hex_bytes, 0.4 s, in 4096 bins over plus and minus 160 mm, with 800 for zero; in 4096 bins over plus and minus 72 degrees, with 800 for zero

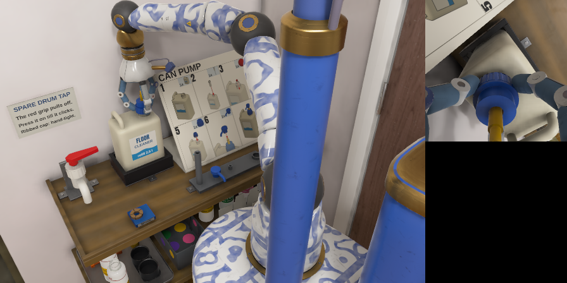R -212 577 962, 2 100 -2, -55 0 -83, 37, tips 0 -27 146, 23 12 146, -23 13 146. Base. Camera 781, -2 59 81, 100 3 0

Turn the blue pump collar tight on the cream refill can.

7FA8068027FB7FB8CFD87800800800800800800800800800800800800
